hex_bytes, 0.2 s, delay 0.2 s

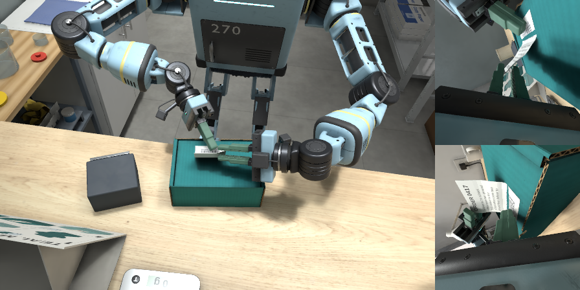R 3 666 571, 46 41 -79, -21 91 35, 0. L 30 616 506, -94 21 25, 4 82 -56, 14. Base. Camera 765, 2 76 65, 100 -3 0

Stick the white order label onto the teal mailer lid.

800800800800800800FFF75883279F6FC8577F3DF6800800800
